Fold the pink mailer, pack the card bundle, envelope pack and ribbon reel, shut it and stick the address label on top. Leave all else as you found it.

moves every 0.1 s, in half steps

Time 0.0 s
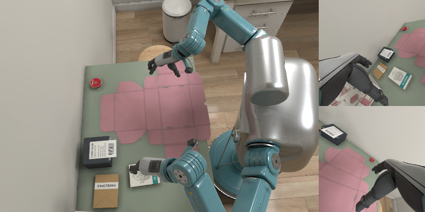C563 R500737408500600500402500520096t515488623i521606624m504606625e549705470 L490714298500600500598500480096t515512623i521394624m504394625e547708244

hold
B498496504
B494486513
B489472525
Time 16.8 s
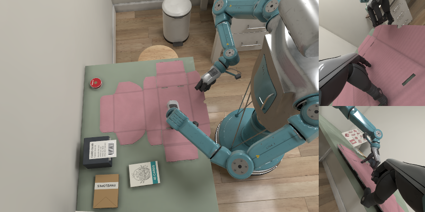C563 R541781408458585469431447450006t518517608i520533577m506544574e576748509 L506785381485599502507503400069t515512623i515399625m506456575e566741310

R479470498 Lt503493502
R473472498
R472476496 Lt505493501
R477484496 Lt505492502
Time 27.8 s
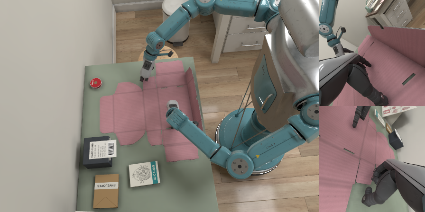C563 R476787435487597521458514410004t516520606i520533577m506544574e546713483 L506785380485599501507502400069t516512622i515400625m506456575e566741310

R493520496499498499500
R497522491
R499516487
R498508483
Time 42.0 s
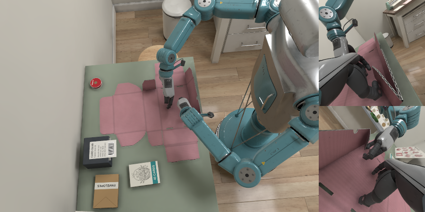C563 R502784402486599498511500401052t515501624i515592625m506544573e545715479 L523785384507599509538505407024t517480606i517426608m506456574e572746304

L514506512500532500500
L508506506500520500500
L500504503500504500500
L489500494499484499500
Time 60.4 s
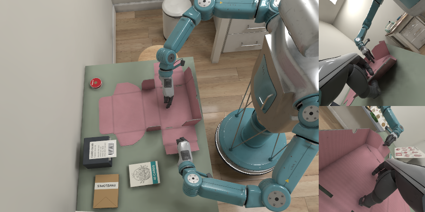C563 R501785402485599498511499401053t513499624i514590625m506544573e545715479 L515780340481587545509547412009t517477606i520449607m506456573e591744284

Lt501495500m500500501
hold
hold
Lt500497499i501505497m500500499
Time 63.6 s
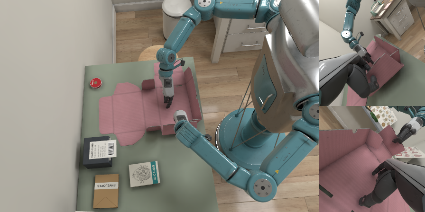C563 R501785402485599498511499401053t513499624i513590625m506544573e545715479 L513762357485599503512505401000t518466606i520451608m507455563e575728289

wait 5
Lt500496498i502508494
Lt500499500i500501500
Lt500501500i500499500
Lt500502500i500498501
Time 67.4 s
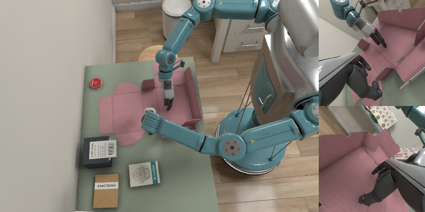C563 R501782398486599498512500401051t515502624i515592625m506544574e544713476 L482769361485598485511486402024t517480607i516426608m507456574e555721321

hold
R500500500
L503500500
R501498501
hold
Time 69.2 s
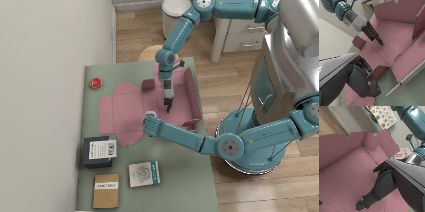C563 R501781399486599498512500401069t515490624i515604624m506544574e544713476 L482779362485598485511486402014t517475607i518435608m507456574e555726322

R500502500 L500504500t501497500i501505500
R500510500 Lt501496500i501505500
R500520500 Lt500496500i500505500
R500524500 Lt500496500i500505500
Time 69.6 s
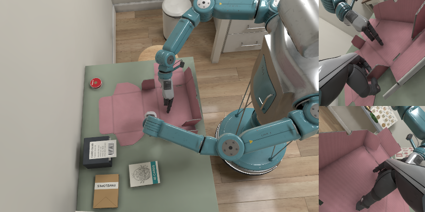C563 R501784399486599498512500401069t515490623i515604624m506544574e544714476 L482779362484598485511486402007t518470607i518441608m507456574e555726322

R500524500 Lt500496499i500505500
R500524500 Lt500496499i501505500
R501530501 Lt500496500i501505500
R501530504i501500500 Lt500496500
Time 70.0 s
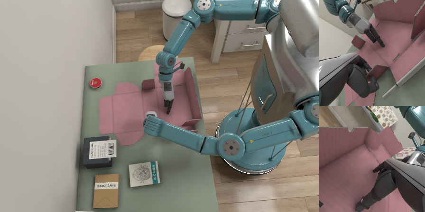C563 R501785398485599498512500401071t515487623i514603624m506544574e544716475 L482779362484598485511486402000t517466606i519447608m507456574e556726322

Rt501503501
Lt500499499i500502499
Rt501504501 Lt501493496i501508495m500500498
Ri502500500 Lt502488492i503513491m500500497
Rt502505501 Lt502486492i503514490m500500497
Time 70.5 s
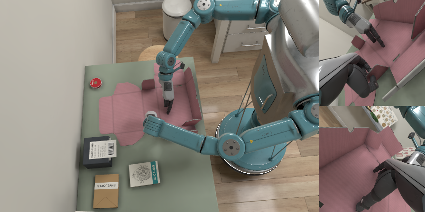C563 R501785398485599498512500401071t514488623i515604624m506544574e544716476 L482779362484598485511487402000t518464606i519448608m507456572e555726322

Lt502485492i503515490m500500497
Rt502505502 Lm500500497
Rt502506502 L499498499m500500497
L507494502496500498500m500500497
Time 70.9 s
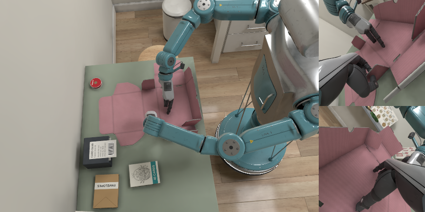C563 R501785398485599498512500401071t515488623i515605624m506544574e544716476 L482779362484598485511487402000t518463606i519449608m507456569e556726322

Rt502506501 L517490503494500500500
R501532504 L525490504493498498500m500500497e507492469
Rt501507501i501498500 L530492505492498497500
Rt502507501 L532496508490500498500
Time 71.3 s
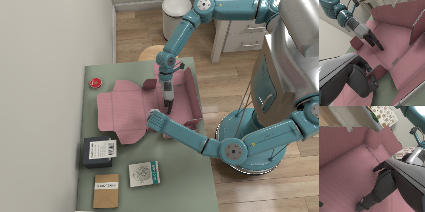C563 R501785398485599498512500401071t515489623i517606623m506544574e544716475 L487776363484597480512482402000t518464607i520450608m507455567e557725317

Rt502506501i500495501 L534498510492500497500t502484490m500500497
Ri499492503 L537502507492500497500
Ri499489504 L538508506490500495500
Ri498487504 L539516504490500495500
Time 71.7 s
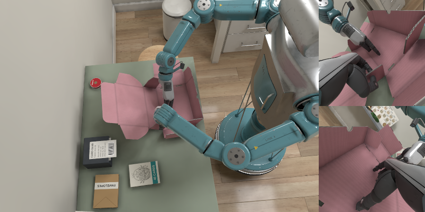C563 R501785399485599498512500401071t515489623i517606624m506544574e544716475 L494775365484595474512476404000t518464607i519450608m507455564e558725313

Ri498485503 L538520503489500497500
Ri498485503 L537526501489502500500
Ri498484503 L534530501489504502500
Ri499483504 L530532500489504502500
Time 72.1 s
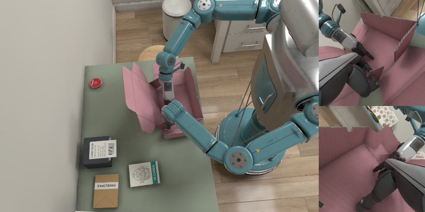C563 R501785398485599498513500401071t514488623i516604624m506544574e544716475 L501777365482593468512470405000t520464606i519449608m507455564e560726309

L524534499490502501500
Rt503506501 L518530499493502501500
L511526500493502501500
hold
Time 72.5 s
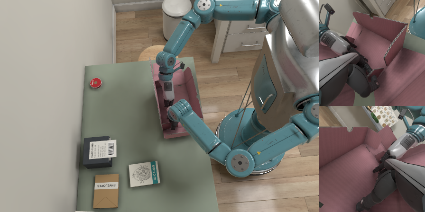C563 R501785398485599498513499401070t515488622i515603625m506544574e544716475 L505781366479591464511466407000t520465607i519449608m507455564e562728307

Ri500485503
L499510499
hold
Rt503506501
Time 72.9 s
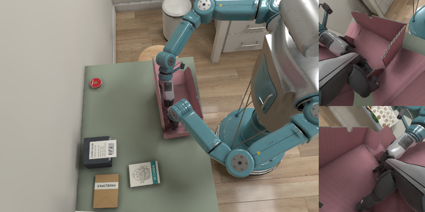C563 R501785398485599497513499401070t515488622i515603625m506544574e544716475 L506781366479591463511465407000t520465607i519449608m507455564e562728307

hold
Lt498483490m500500499
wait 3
R498498507t504507502 L497512500
R500464508e500468511 L497514500
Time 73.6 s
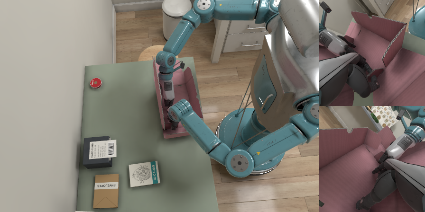C563 R501784399486599498512500401061t517492623i515592627m506544574e545716476 L505782366479591463511465407000t520465607i520450607m507455563e562728307

R505432511501500499500t501502501e502450520
R515416516500498500500t498497500i500509498e507444531
R519416526500498500500i500514497
R519422535501496499500t498497500i500514497
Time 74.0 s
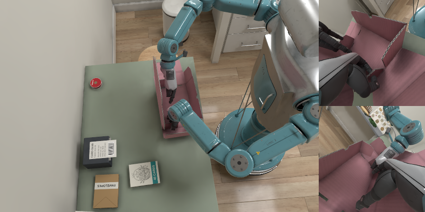C563 R505766403486599498514500401066t516490624i515599625m506544574e546705482 L505782366479591463511465407000t520465607i520450607m507455563e562728307

R517428544
R517438550
R510462534499500499500
hold
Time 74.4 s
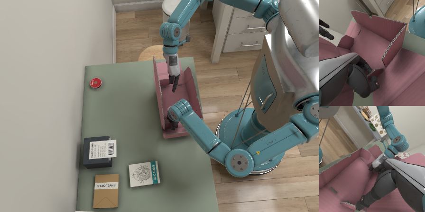C563 R508755412486599498514500401069t515490624i515604624m506544574e550699492 L505782366479591463511465407000t520465607i520450607m507455563e562728307

hold
hold
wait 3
R497502500
Re499492496 Lt498483489i503513492
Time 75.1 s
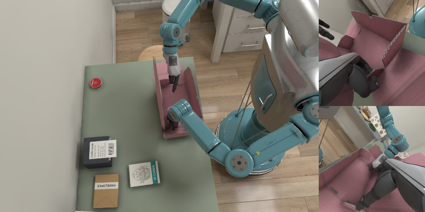C563 R507755411486599498515500401069t515490624i515604624m506544574e550699492 L505782366479591463511465407000t520465607i520450607m507455563e562728307

hold
R499502499
hold
Rt505503501i501503499m500500501
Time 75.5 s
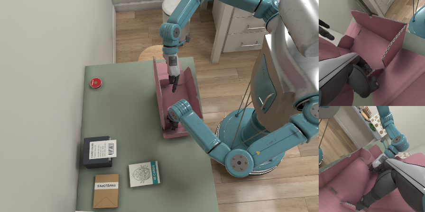C563 R507755411486599498515500401069t515490624i515604624m506544574e550698491 L505782366479591463511465407000t520465607i519450607m507455563e562728308

Rt533524501i503511496m499499515
Rt556553488i507526486m497529545
Rt554580468i509532478m497581544
Rt518589453i509529477m499603516
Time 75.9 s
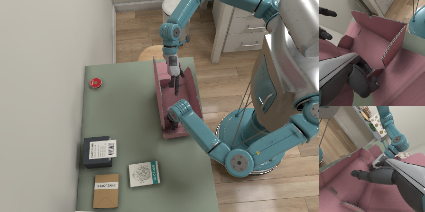C563 R507755411486599498515500401046t578549607i522632609m503590626e550698491 L505782366479591463511465407000t520465607i519450607m507455563e562728308

Rt489568459i506516484m501581488
Rt478538478i503507492
Rt490511493i501499500m500509492
Rt495502501i499483511m500492505
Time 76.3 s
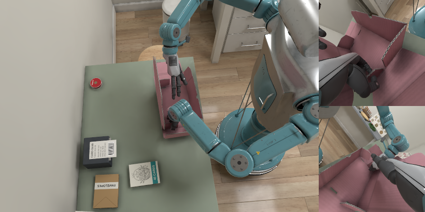C563 R507755411486599498515500401029t562601576i527642598m504648607e550698491 L505782366479591463511465407000t520465607i519450607m507455563e562728308

Rt502497502i497458515m500468513
Rt503496503i497449507m500448508 Lt497483489
Rt501497502i498458497m500449498
Rt503497501i499478494m500469493
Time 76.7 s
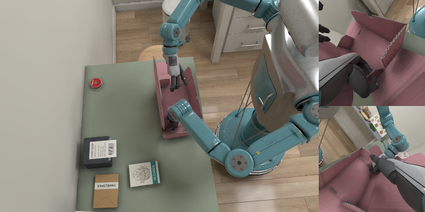C563 R507755411486599498515500401000t563597579i523587608m504592615e550698491 L505782366479591463511465407000t519466606i519450607m507455563e562728308

Rt502499500i500490496
Rt502498501m500495497
hold
R498504504499508501500i499486492m500484491
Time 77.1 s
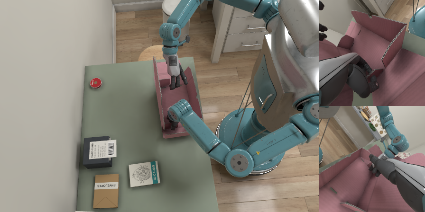C563 R507755411486599498514500401000t564596580i523581605m504584611e550698491 L505782366479591463511465407000t519466606i519450607m507455563e562728308

R500508511498522504500
R502512517497530506500i500494496m500494496
R502512517496532504500t500501500i500497498m500497498
R502512517496532504500t498501500i500497498m500496497
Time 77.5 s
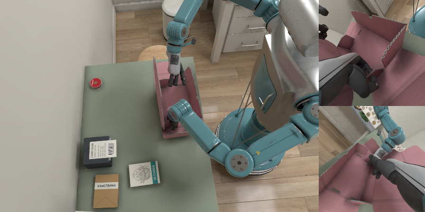C563 R508758415483598499492498400000t565596580i523569598m504572604e553695497 L505782366479591463511465407000t519466606i519450607m507455563e562728307

R502512517496534507500t496502499
R502512517496534507500t500500499i500498499m500497499e517462512
R504512516496532504500t502499500e513468505
R504514516496532504500e511490512 Le497502506
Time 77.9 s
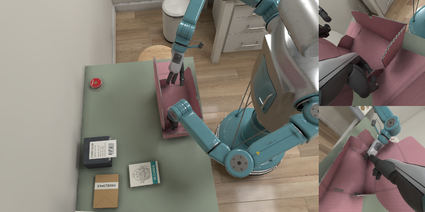C563 R508760418478598501468494405000t564596579i523566597m504568602e557689500 L505782366479591463511465407000t519465606i519450607m507455563e562728307

R504512516496534504500e511512520
R502514517496534504500e506526519
R501512516494534505500e505532517
R501510516496534507500
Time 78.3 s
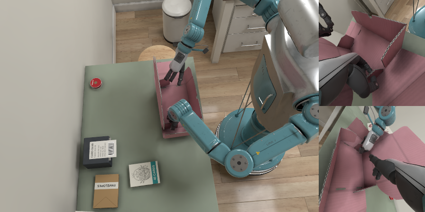C563 R509763422475597503446489417000t565596580i523566597m504568603e558693504 L505782366479591463511465407000t518465606i519450607m507455563e562728307

R501512516496534507500
R499512517494532505500
R501512516496532504500
R501510513498526504500
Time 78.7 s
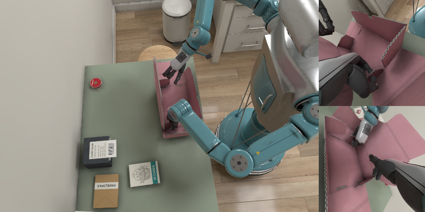C563 R509765425472596506430484431000t565596580i523566597m504568603e559700507 L505782366479591463511465407000t518465606i519450607m507455563e562728307

hold
R499502501499504501500
Lt498482488i503512493
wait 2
Rt503492505
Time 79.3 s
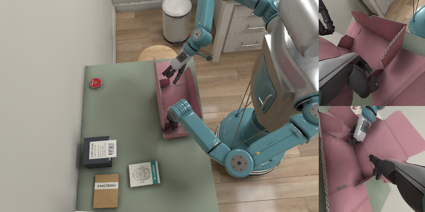C563 R509765426471596507426482435000t565596580i523566597m504568603e559702507 L505782366479591463511465407000t518465606i519450607m507455563e562728307

Rt501493503
Rt509488505
Rt524474506
Rt524474505
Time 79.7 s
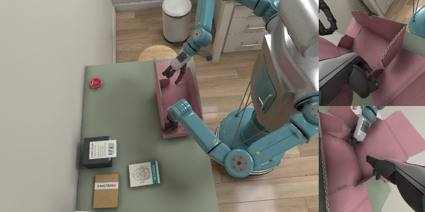C563 R509765426471596507426483435000t574583585i523566597m504568603e559702507 L505782366479591463511465407000t518465606i519450607m507455563e562728307

Rt520470505
Rt513467505
Rt511467502
Rt508467501
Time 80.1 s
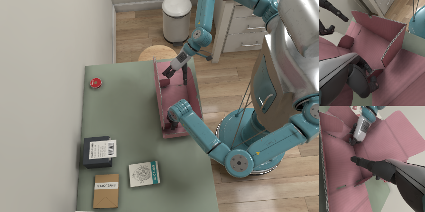C563 R509765426471596507426483435008t597544592i523566597m504568603e559702507 L505782366479591463511465407000t518465606i519450607m507455563e562728307

Rt502468502
Rt499469500
Rt495469501
R503504500t496469495
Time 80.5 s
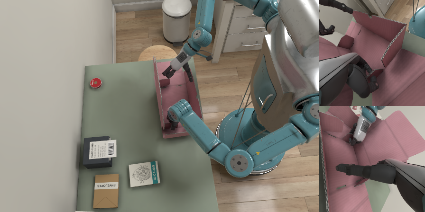C563 R509765426471596507426483435040t599512593i523566597m504568603e559702507 L505782366479591463511465407000t518465606i519450607m507455563e562728307

R517520503t496471492
R528538509500502500500
R521540508
R500532503500502500500
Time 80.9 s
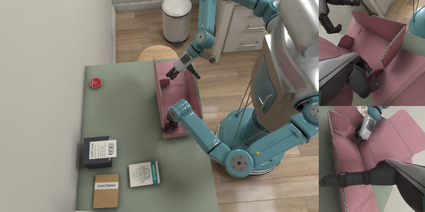C563 R514771427471596507425482436073t594480586i523566597m504568603e559706508 L505782366479591463511465407000t518465606i519450607m507455563e562728307

R477520496e489502485
R462510494
R455502496
R456504497
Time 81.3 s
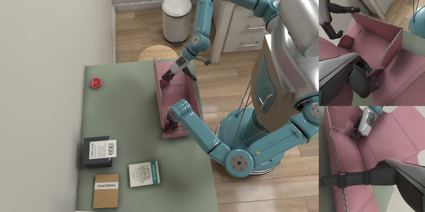C563 R507774426472596507425483436074t595478583i523566597m504568603e557706505 L505782366479591463511465407000t518465606i519450607m507455563e562728307

R470512498t498501503
R486520500t497501505
R496526501t495501506
R497530503t495500507
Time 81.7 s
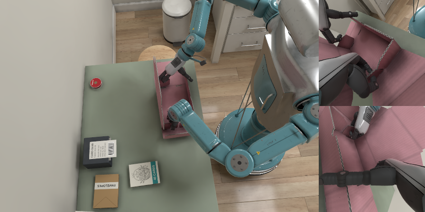C563 R504775426473596506425483436072t597480583i523566597m504568602e556706504 L505782366479591463511465407000t518465607i519450607m507455563e562728307

R497528503
R496532504t498500503
R496532504t499500501
Rt499500502m501500501
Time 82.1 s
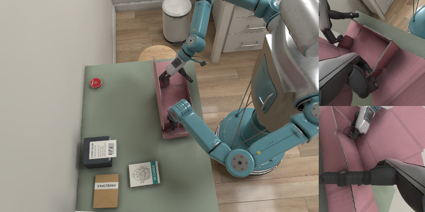C563 R504775426472596505426482436072t598480581i523566597m504569601e556708504 L505782366479591463511465407000t517465607i519449607m507455563e562728307

Rt497500504
hold
hold
hold
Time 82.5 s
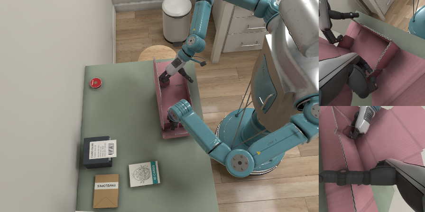C563 R504776426471596505426481436072t600481579i523566597m504569601e557708504 L506782365479591463511465407000t516465607i519449607m507455563e562728307

L497510500
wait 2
Lt500483489i502512494
L499506501t499491495i501506498
L499502501t500501500i500501500
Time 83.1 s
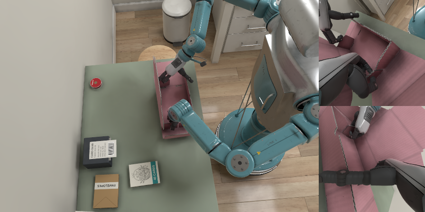C563 R504776426471596505426481436072t599480579i523566597m505569601e556708504 L506782365480591463511465407000t516465607i519449608m507455563e562728307

L497502500i500499500
Lt500502499i500498499
Lt500502499i500497499
L496500501t500503500i499497500
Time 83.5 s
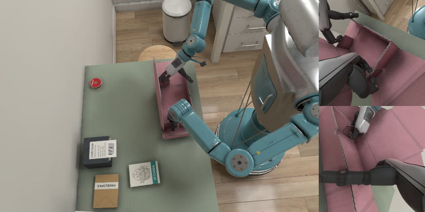C563 R504776426471596505426481436072t599480579i523566597m505569601e556708504 L506782365480591463511464407002t516468607i519447607m507455563e562728308

L496492501t500508500i498488500m500501505
L497478500t500512499i498484500m500502507
L497450500t499512501i498482500m500502508
L499426499503500500500t500507500m499500506
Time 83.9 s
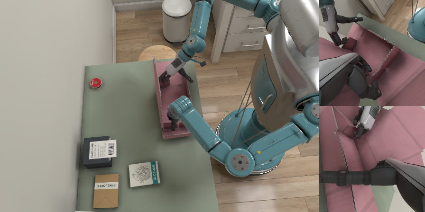C563 R504775425471596505426481436072t599480579i523566597m505569601e556708504 L506773366479591463511464407022t516480607i517430608m507457570e561726307

L506420495514500500500t500502500m499499505e507466472
L517424489526498498500t501499499
L520426487531498498500
L520428487533498500500
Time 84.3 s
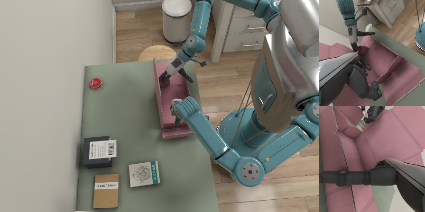C563 R504776425471596505426481436072t599480579i523566597m505569601e556708504 L510756364479596480512483402024t516480606i517426608m506456574e564720299

L522430488533498500500
L520436489530500500500
L510460493518500499500
L500488497507500499500
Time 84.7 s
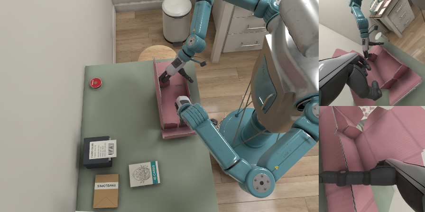C563 R504775425471596505426481436072t599480579i523566597m505569601e556708504 L514745363478598497512500401024t516480606i517426608m506456574e570720291

hold
hold
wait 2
L493504501
L492506500
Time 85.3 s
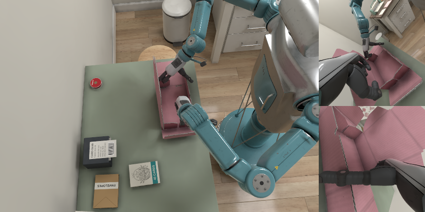C563 R504776425471596505426481436072t599480579i523566597m505569601e556708504 L514745363479598498512500401024t516480606i517426608m506456574e570720291

hold
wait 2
Lt500500501i500500501
Lt501503507i499495508
Lt503513515i498483516
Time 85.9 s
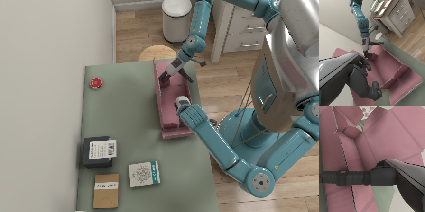C563 R504776425471596505426481436072t599480579i523566597m505569601e556708504 L513745363479598497512500401027t517482610i516423613m506456574e570720292

Lt502524517i499473515
Lt498527510i500478508
Lt499520503
Lt497509499i500495499
